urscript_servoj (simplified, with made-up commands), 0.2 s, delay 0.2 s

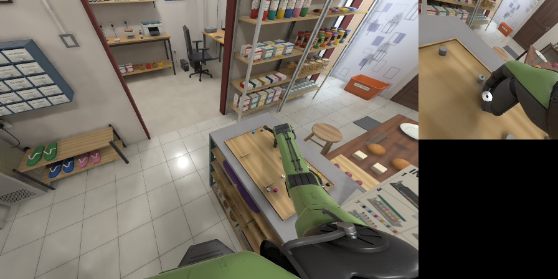R joints 30 32 56 -65 51, 569 -535 22, 0 0 -100, 47 -88 0, 18, tips 15 32 124, 24 65 125, 6 65 124, -10 40 61. Torso joints 790. Base. Camera 126 -17 683, 65 -14 -75, -21 -98 0
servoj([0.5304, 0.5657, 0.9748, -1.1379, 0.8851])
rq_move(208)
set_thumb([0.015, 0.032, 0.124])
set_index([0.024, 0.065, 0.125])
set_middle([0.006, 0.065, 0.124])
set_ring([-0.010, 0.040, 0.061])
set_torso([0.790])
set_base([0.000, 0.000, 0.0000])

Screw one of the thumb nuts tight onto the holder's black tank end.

servoj([0.5383, 0.5838, 1.0616, -1.2538, 0.9132])
rq_move(248)
set_thumb([0.017, 0.046, 0.119])
set_index([0.022, 0.056, 0.123])
set_middle([0.006, 0.058, 0.123])
set_ring([-0.010, 0.041, 0.056])
set_base([0.000, 0.000, 0.0003])
